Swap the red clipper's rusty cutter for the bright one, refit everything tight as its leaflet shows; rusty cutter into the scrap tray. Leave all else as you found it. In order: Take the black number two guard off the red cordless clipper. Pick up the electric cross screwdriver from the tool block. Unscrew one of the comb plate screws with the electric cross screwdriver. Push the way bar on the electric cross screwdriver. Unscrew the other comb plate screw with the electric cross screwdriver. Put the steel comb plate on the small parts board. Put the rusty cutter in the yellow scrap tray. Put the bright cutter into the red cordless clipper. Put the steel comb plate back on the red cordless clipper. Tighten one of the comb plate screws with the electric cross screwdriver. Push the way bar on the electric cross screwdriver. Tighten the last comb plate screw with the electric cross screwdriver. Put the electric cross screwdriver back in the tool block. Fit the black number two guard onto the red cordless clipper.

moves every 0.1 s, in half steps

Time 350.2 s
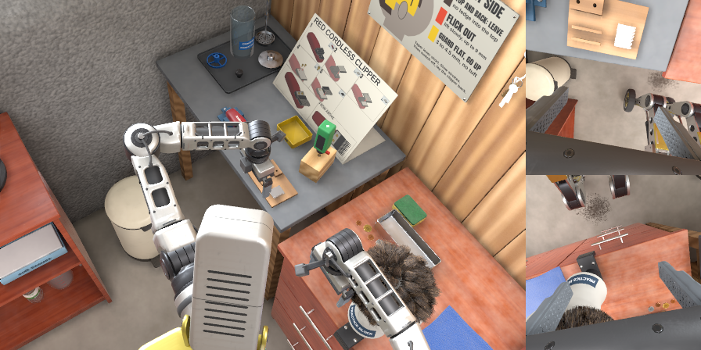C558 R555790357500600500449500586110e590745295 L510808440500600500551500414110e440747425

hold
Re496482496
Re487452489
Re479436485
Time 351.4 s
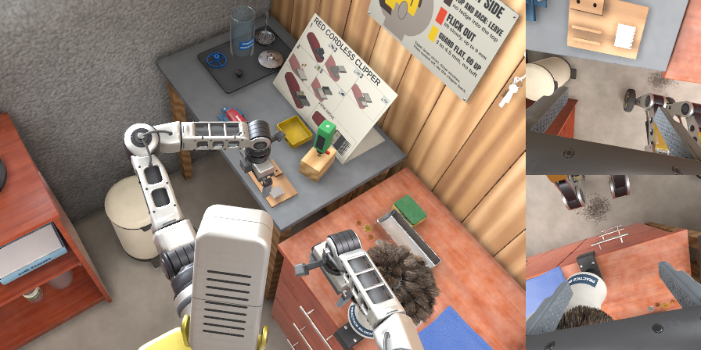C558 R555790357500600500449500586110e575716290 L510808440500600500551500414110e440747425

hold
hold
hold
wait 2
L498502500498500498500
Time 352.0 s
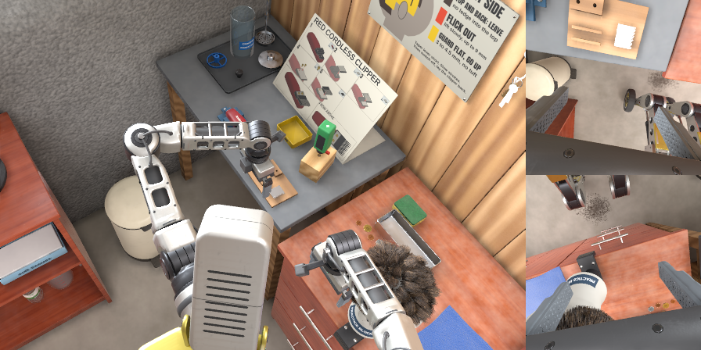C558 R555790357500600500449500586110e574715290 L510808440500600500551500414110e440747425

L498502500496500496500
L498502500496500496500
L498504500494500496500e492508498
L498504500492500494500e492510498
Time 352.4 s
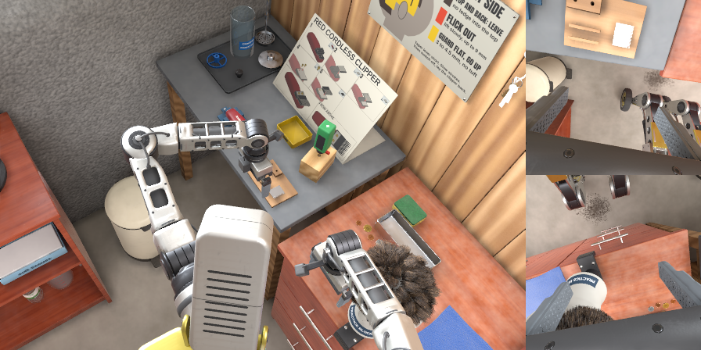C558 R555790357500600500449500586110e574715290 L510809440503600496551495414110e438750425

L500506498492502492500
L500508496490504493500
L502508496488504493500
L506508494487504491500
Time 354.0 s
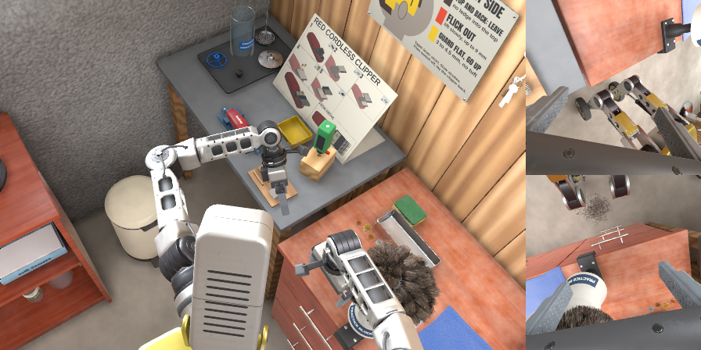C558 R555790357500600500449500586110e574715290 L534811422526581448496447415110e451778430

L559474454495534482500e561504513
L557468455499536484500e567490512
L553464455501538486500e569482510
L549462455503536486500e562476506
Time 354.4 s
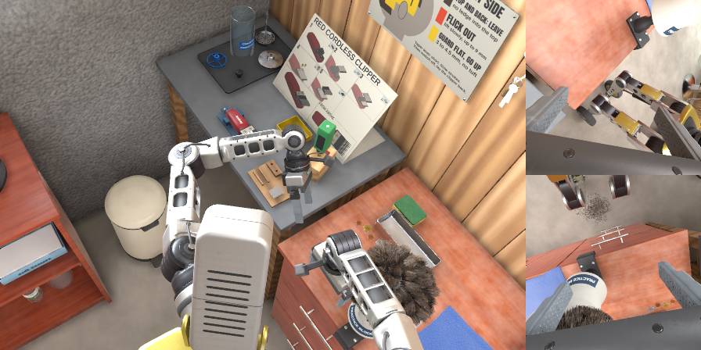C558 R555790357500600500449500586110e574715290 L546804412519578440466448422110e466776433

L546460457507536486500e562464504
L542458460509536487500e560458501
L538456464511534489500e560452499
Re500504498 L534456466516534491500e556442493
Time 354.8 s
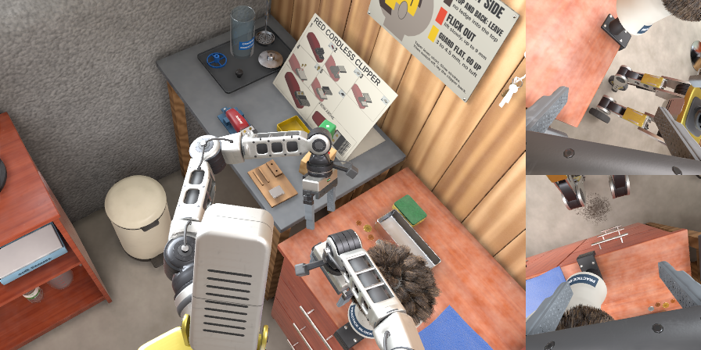C558 R555790357500600500449500586110e574715291 L556795403510580441441457432110e480767433

L528454470518532493500e551438489
L525452475518528493500e541432486
L521456481520526495500e537430480
L517456485522524495500e533430476
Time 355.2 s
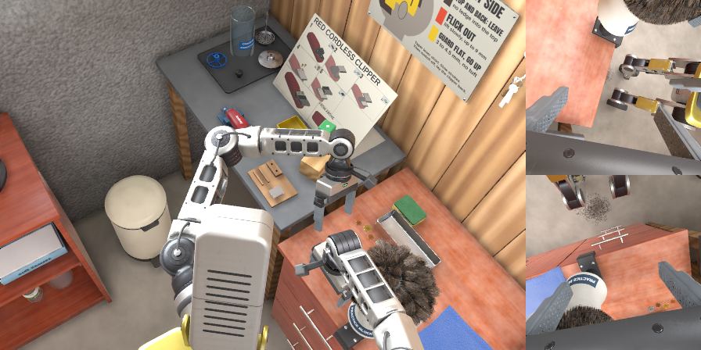C558 R555790357500600500449500586110e574715290 L561785397502588452424470442110e490752430

L513452489522522495500e524428473
L510452493522520497500e518430471
L508454498522516497500e514434469
L506456502522512497500e508436467
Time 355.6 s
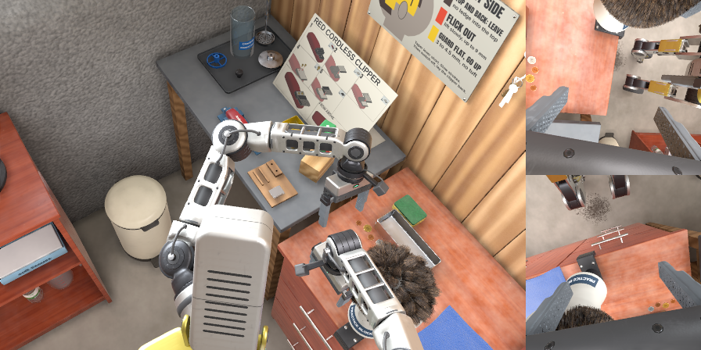C558 R555790357500600500449500586110e574715290 L564774396498594467415481450110e495737423

L502456504522512499500e504438464
L500456504520510499500e502442464
L498458506520508497500e496450468
L498460508518506497500e494454468
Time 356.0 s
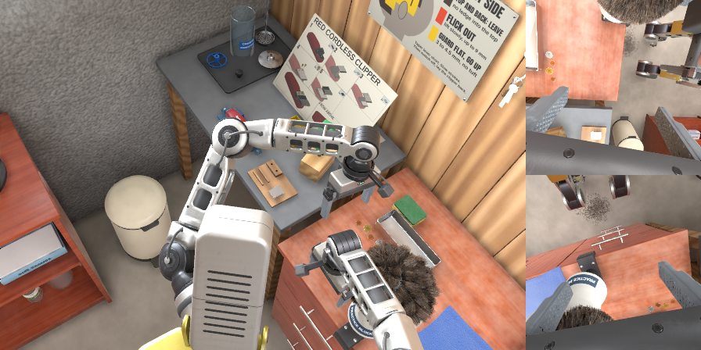C558 R555790357500600500449500586110e574715290 L564765397498599483411490455110e495724416

L496462508516504499500e494458468
L496466506516502499500e494464472
L496470506514502497500e493470474
L496474506510502497500e493476478
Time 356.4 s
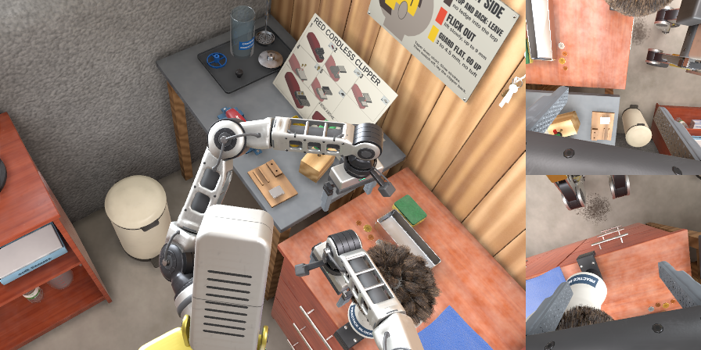C558 R555790357500600500449500586110e574715290 L563757398499600495410497456110e493716409

L496478504508502500500e495482482
L496482502506502500500e497484486
L498488502504500500500e497490490
L498494502
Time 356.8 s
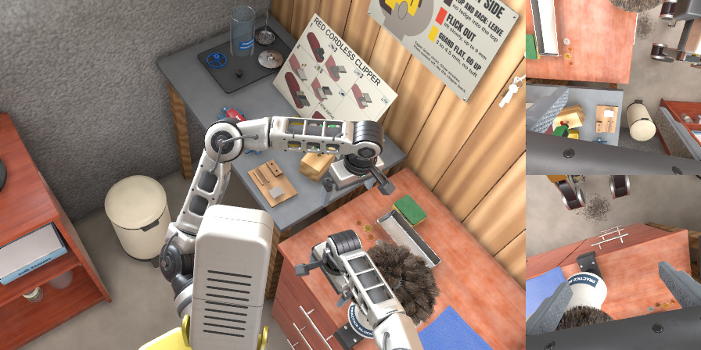C558 R555790357500600500449500586110e574715290 L563753399500600499410500457110e492712406

L500498502502500500500
hold
hold
hold
B500500502
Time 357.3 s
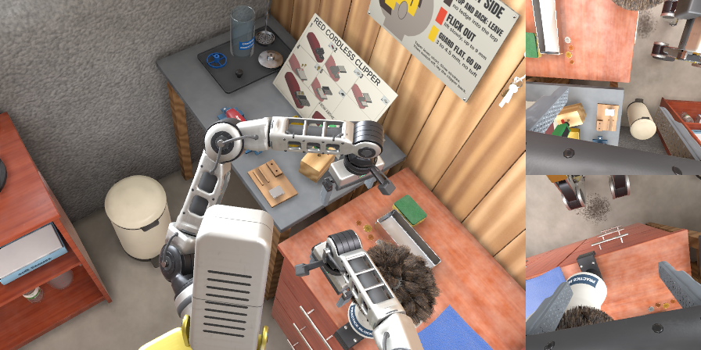C558 R555790357500600500449500586110e574715290 L563753399500600500410500457110e492712406

B500500507
B500500514
B500500521
L498500500 B500500527
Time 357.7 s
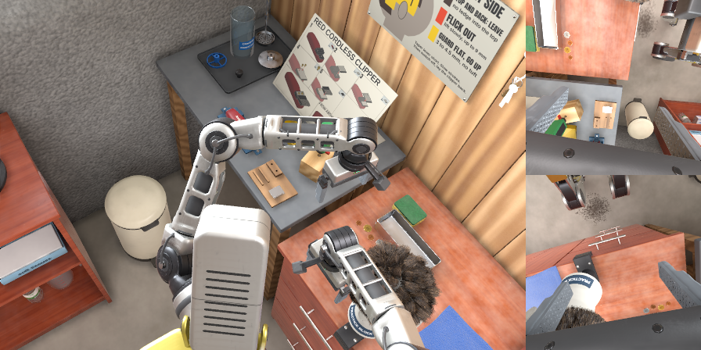C558 R553790360500600500446500584110e575715294 L559753402500600500411500453110e488712406

B500500534
B500500540
B500500546
B500500551
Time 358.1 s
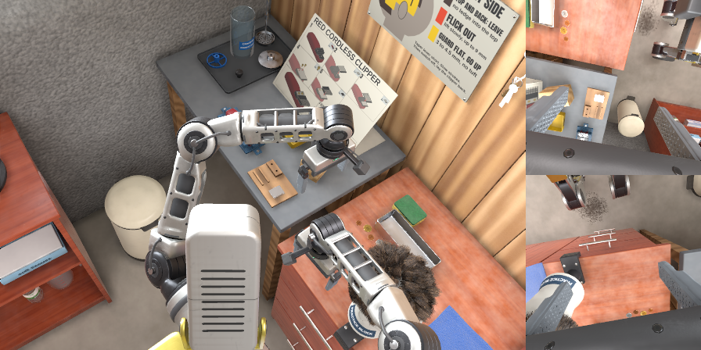C558 R546790367500600500436500577110e575715305 L546753410500600500418500443110e476712405

R498500502 L498500500 B500500557
B500500562
B500500566
B500500569
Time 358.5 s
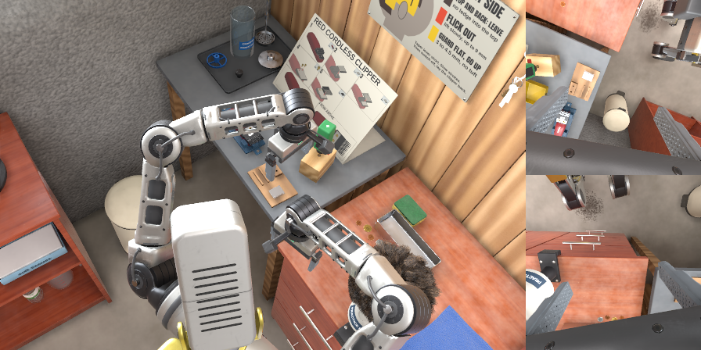C558 R533790377500600500423500563110e574716321 L525753419500600500430500429110e457712401

L500500500 B500500573
B500500576
B500500578
B500500580
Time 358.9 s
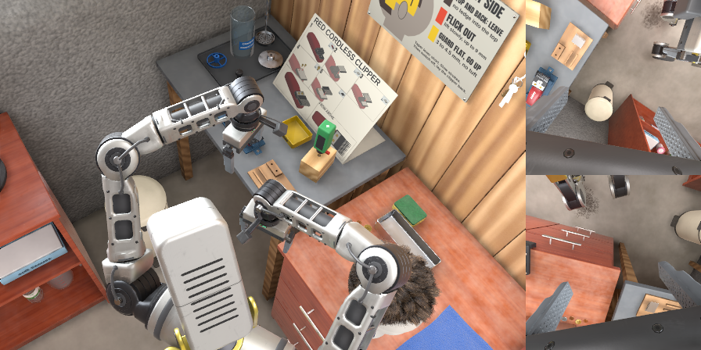C558 R514790386500600500410500544110e567716341 L498753425500600500449500414110e435712392

L500500500 B500500582
B500500582
B500500582
B500500581
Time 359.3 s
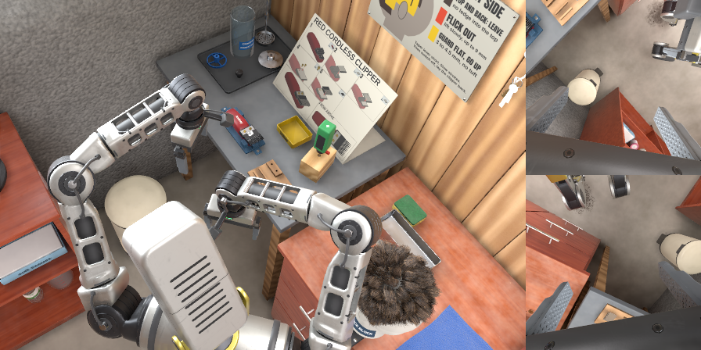C558 R493790390500600500402500520110e556716360 L467753424500600500472500404110e415712376

B500500580
B500500579
B500500577
B500500573
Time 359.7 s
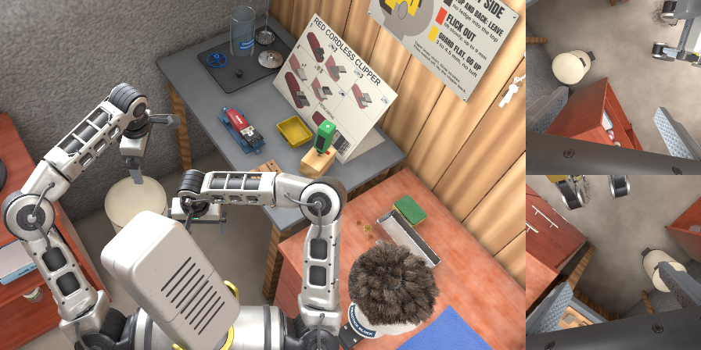C558 R472790389500600500400500495110e540716375 L438753415500600500496500400110e400712356

B500500570
B500500566
B500500562
B500500557
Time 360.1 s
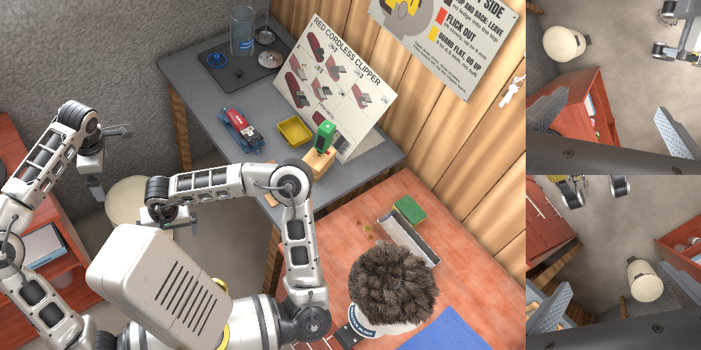C558 R455790384500600500403500474110e524716385 L417753402500600500517500401110e391712336

B500500552
B500500547
B500500541
R502500500 B500500535
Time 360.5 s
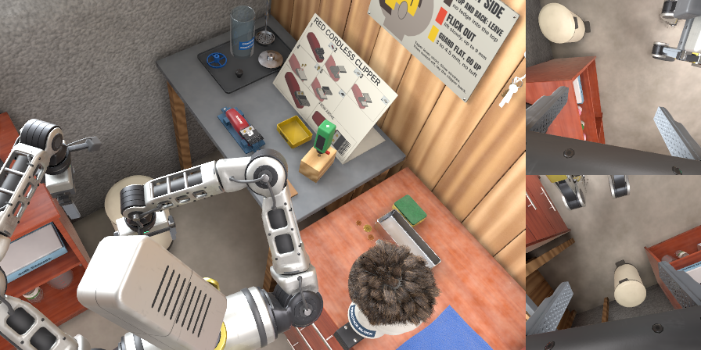C558 R444790378500600500408500460110e512716389 L403753391500600500532500405110e388712322

L502500502 B500500528
B500500522
B500500515
R500500502 B500500508
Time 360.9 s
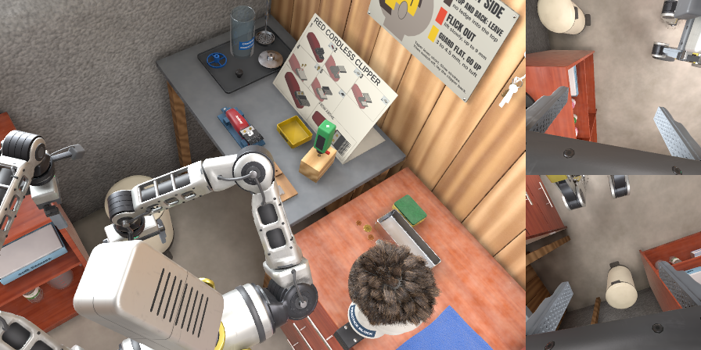C558 R439790375500600500411500454110e506715391 L397753385500600500538500408110e387712315

hold
hold
hold
hold
hold
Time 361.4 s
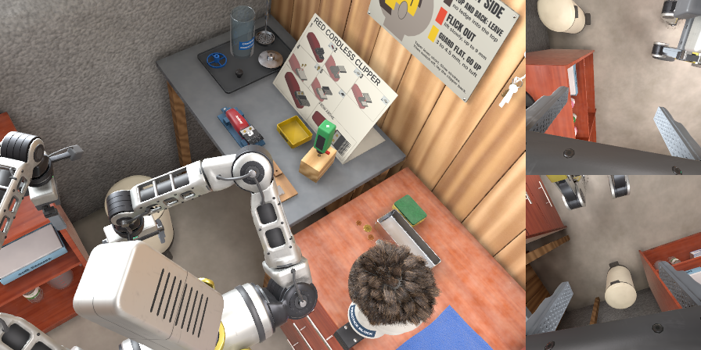C558 R438790375500600500411500454110e506716391 L397753385500600500539500408110e387712315

B504500497
B513500492
B523500487
B533499482
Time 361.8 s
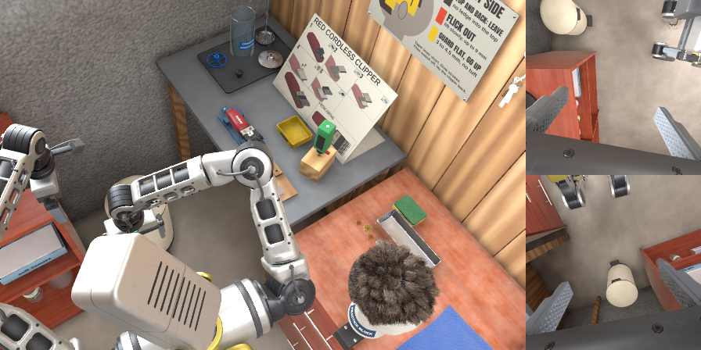C558 R438790381500600500410500456110e506716395 L396753391500600500536500407110e385712322

B541499477
B548499472
B555499468
R500500502 B560498465
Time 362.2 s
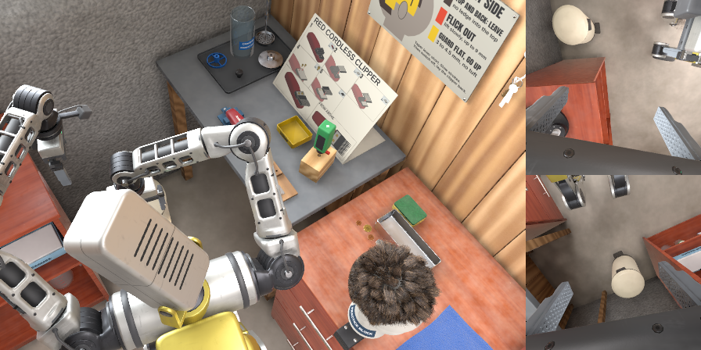C558 R435790403500600500407500463110e504716412 L395753417500600500529500404110e377712349

L502502504 B563498463
L502500502 B565497462
B567497462
B566498462
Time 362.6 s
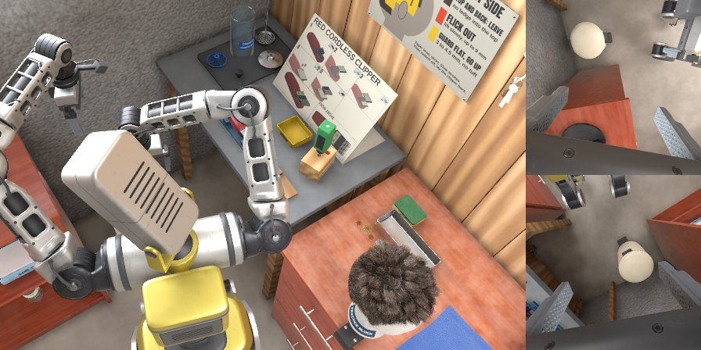C558 R435790436500600500403500474110e505716436 L397753454500600500517500401110e372712389

B563498463
B560498465
B555498468
B549499471
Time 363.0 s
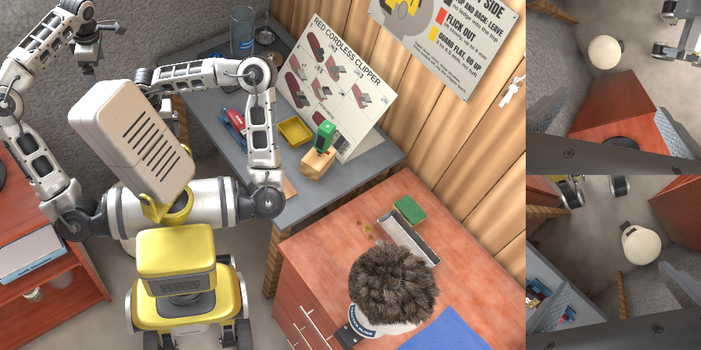C558 R439790466500600500401500485110e508716458 L403753488500600500506500400110e370712425

B541499476
B533499481
B524500486
R500500498 B514500491
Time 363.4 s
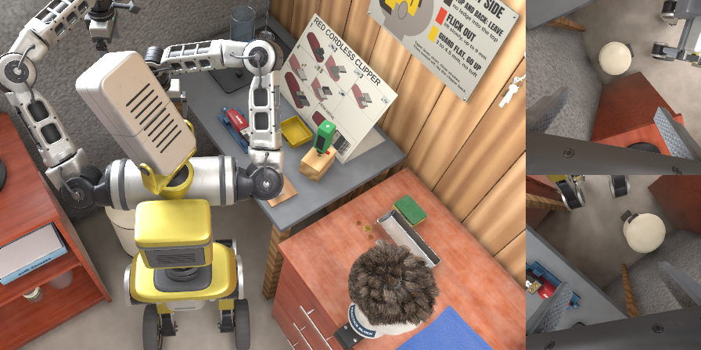C558 R442790482500600500400500491110e511716471 L408753507500600500500500400110e371712446

B505500496
L500498496 B500500492
B499500481
B500500467
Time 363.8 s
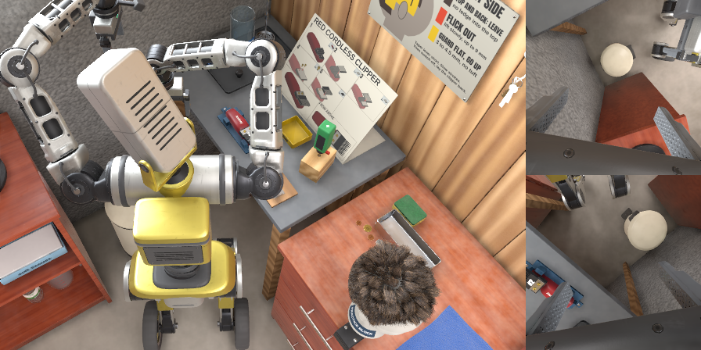C558 R445790483500600500400500495110e513716470 L411753509500600500497500400110e373712450

R502500502 B501500455
L502500502 B501500445
B500500437
L502500500 B500500431
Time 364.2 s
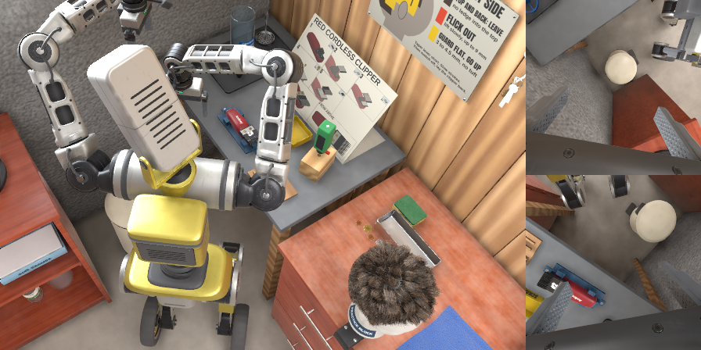C558 R459790485500600500401500511110e524716460 L430753516500600500480500402110e382712464

B500500427
R502500500 B500500427
B500500428
B500500432
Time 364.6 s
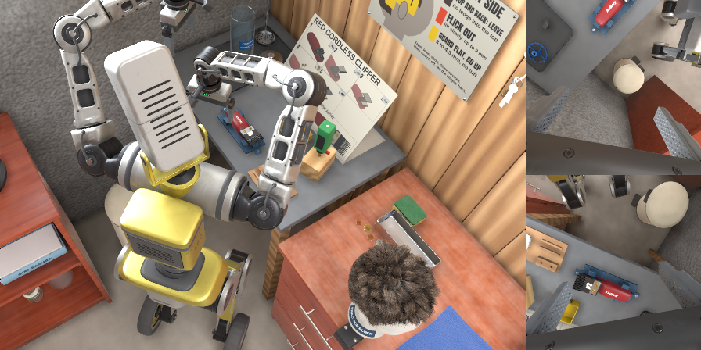C558 R478790483500600500406500533110e536716444 L457753520500600500459500409110e399712480

B500500438
R498500500 B500500447
B500500457
B500500469
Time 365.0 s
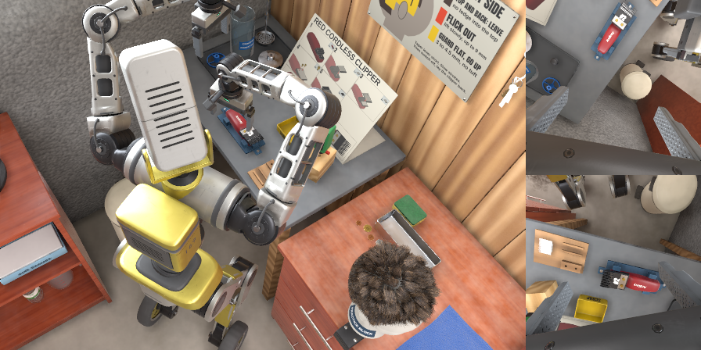C558 R492790479500600500413500549110e542716431 L477753519500600500444500417110e413712489

L498500500 B500500482
R498500500
L496500500
hold
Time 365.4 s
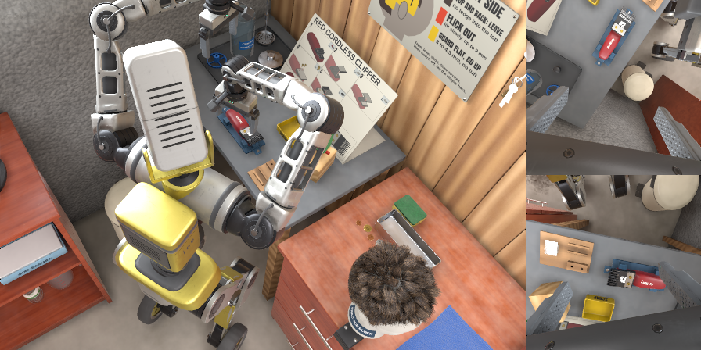C558 R494790478500600500414500551110e543716428 L481753518500600500441500419110e416712490

L500500500
hold
hold
hold
R500502500500502500460 L500504500500500498460
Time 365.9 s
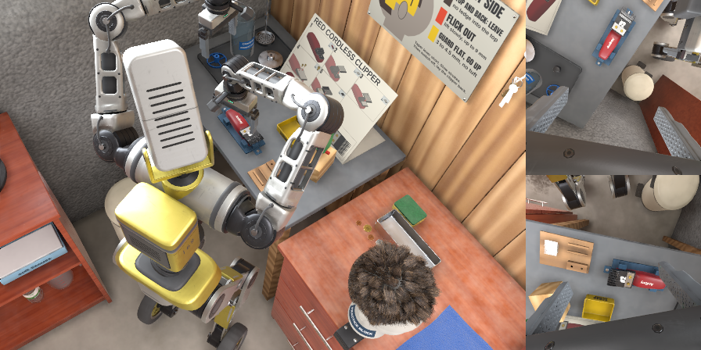C558 R494790478500600500414500552110e543716428 L481753518500600500441500419110e416712490

R504508506500514500460 L506522498494502494460
R507516512500530500460 L512546497485506487460
R511524517500548500489 L518574497479510479460e473554546
R513530521500558500500 L522594495474512473460
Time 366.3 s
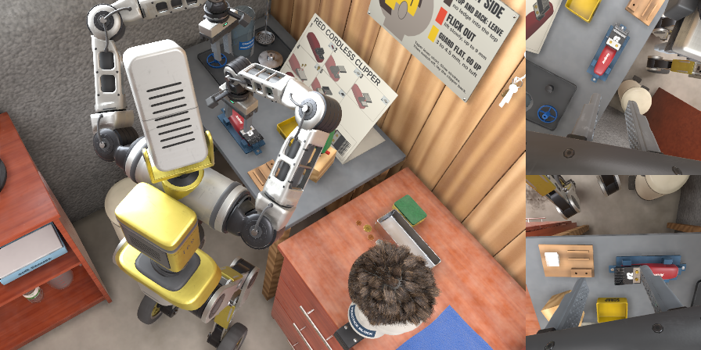C558 R496794481500600500432500573066e542716429 L484765517512599487437498423022e412719496

R513532523500562500500 L524600495470514470475
R515534521500564500500e480500509 L524598493470514470500
R515534521500564500500e477498509 L524596495470512472500
R515530521500562500500 L524596493470512472500
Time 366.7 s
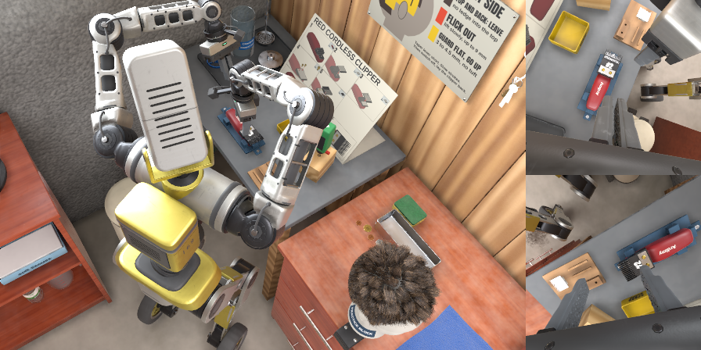C558 R499802485500600500475500597066e538716432 L489787516530588463428495430005e407736506

R515532523502562500500 L524596495470512470500
R515534523502564500500 L522596495472514470500
R515532521500564500500 L522594495472512472500e509602522
R515532521500562500500e495520518 L520590495472512472500e515612515
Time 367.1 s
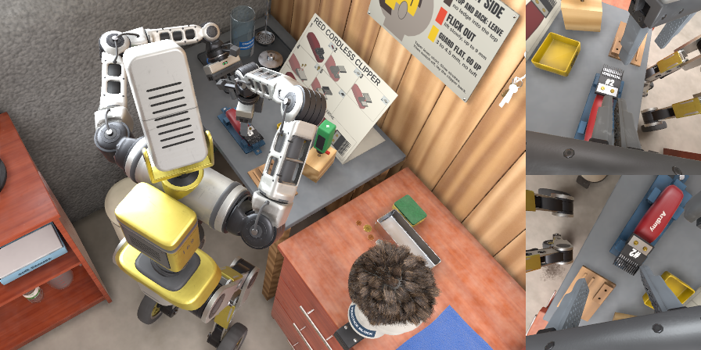C558 R503809490500600500524500597066e534718435 L494808515543569442421498439005e407757512

R513532521500562500500e511530521 L516576495477510475500e516598507
R513532521500562500500e515534521 L512556495483506483500e516572501
R515532521500564500500e519536521 L506528498492504492500e510538499
R515532521500562500500e515536519
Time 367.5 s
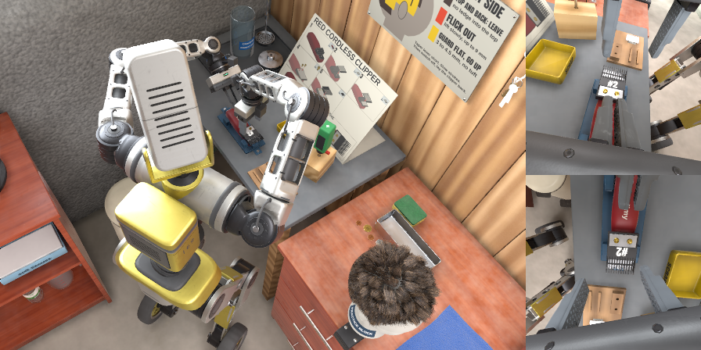C558 R506816495500600499566501575066e537726440 L496818514547557433418500443005e411773513

R511526517502550500500e511528513 L500500500500500500500
R509518512502538498500e509522510
R504508508500520500500
R502502502500506500500
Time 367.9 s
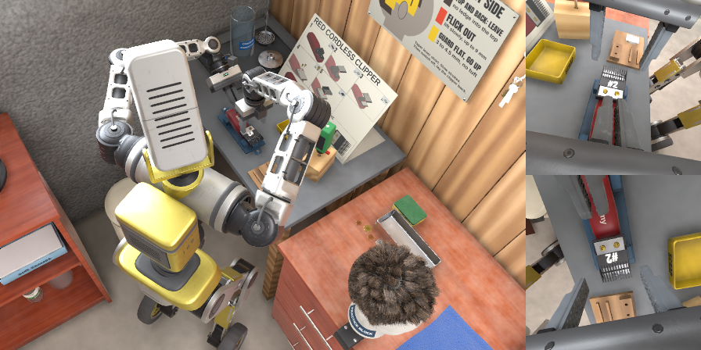C558 R508820498500600500582500557066e539731442 L496818514547557433418500443005e411773513

hold
hold
R500520500500500500500 L504522496
R500540500e507526512 L507544490e508532498
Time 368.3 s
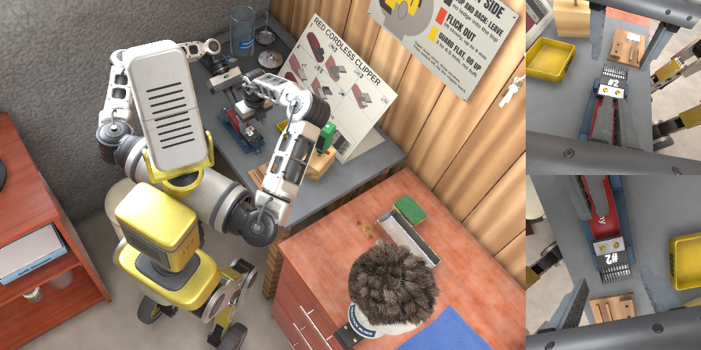C558 R508823497500600500582500557066e539731443 L497822513547557433418500443005e411774513

R502548500e511536515 L509552487500502500500
R502546500500502500500e509534514 L510548491
R500542498e509534512 L506540494
R498534500e513534509 L500534498
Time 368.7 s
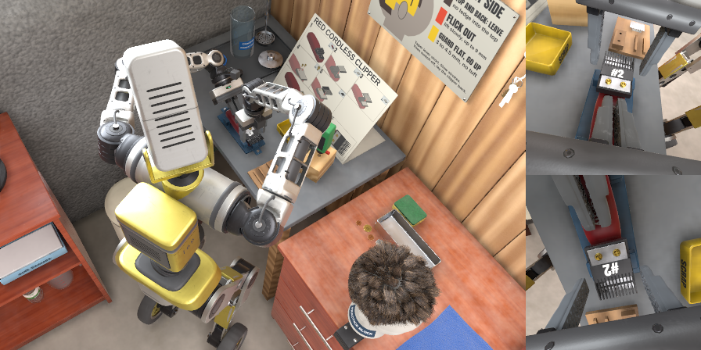C558 R508832497500600500583500556066e541739446 L498831511547557432418500443005e413780512

R500520500 L500528500
L498534500
L496536500
hold
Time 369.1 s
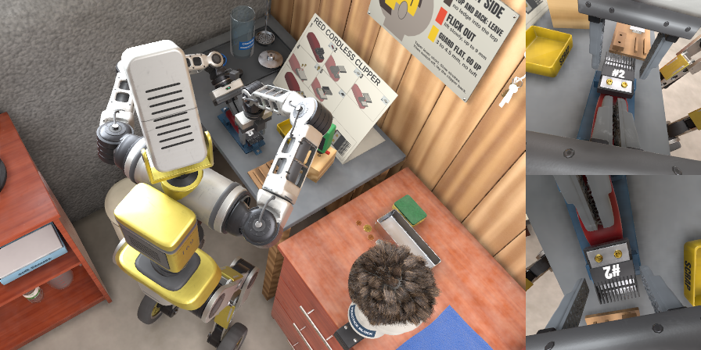C558 R508834497500600500583500556066e542742446 L499831511548555432417502444004e414782511

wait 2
R500500504
R502502506
R502502506
hold
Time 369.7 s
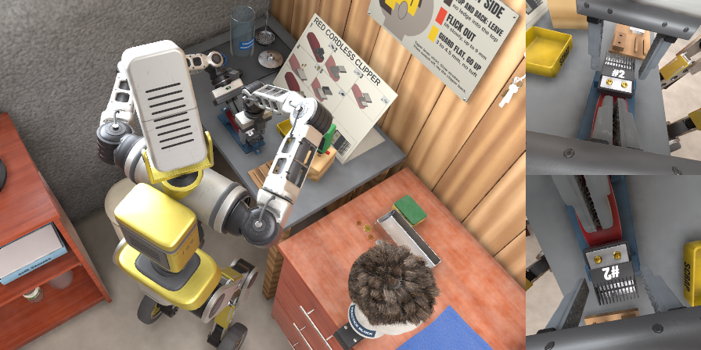C558 R508834497500600500583500556066e542742446 L499831511548555432417502444004e414782511

hold
R500502504500500500474
hold
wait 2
R500498504
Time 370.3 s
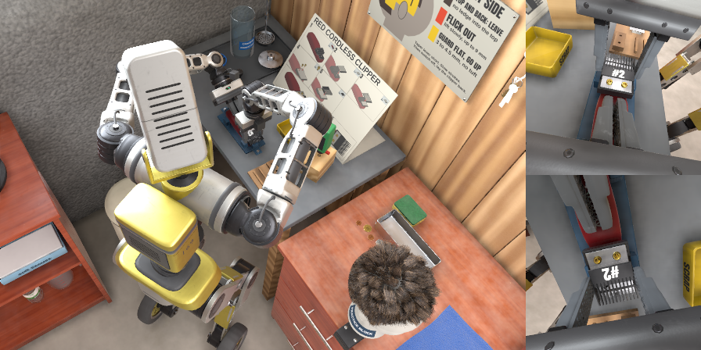C558 R508834497500600500583499556051e542742447 L499831511548555431417502444004e414782511

R500492504
R500484504
R502480502
R504484502
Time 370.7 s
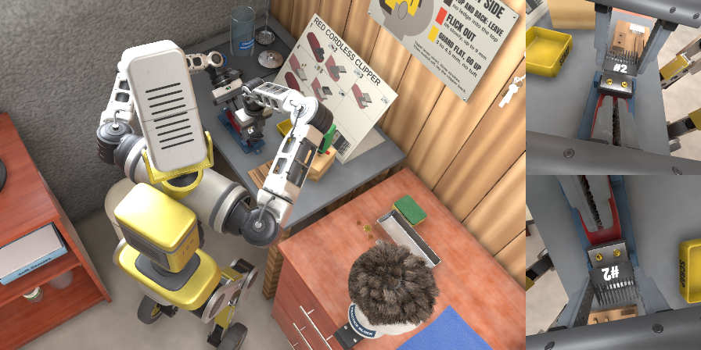C558 R508830497500600501583499556051e543740446 L499831511548555432417502444004e414782511

R502486502
R500490502
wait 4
R502504504
hold
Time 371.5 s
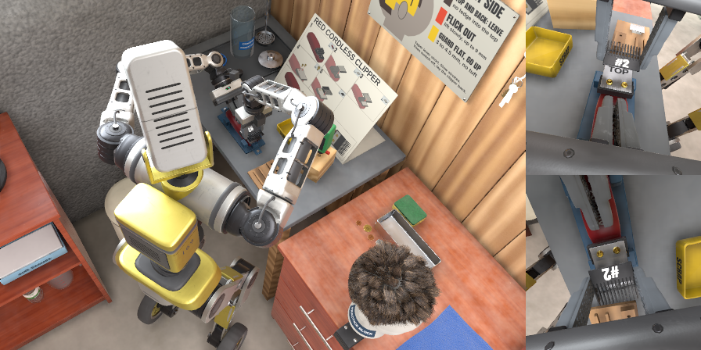C558 R508828497500600500583499556051e543739445 L499831511548555432417502444004e414782511

hold
R502504502
hold
hold
L496516502
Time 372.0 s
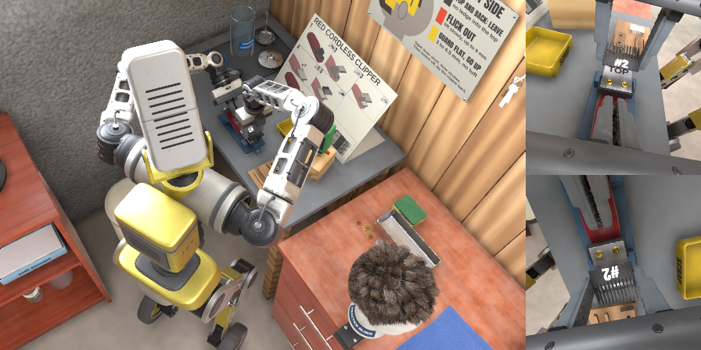C558 R508829497500600500583499556051e543739445 L499831511548555432417502444004e414782511

R502502508 L494494504
R511502523 L489466515502500506500
R522502541 L482438527
R534502564 L469440548
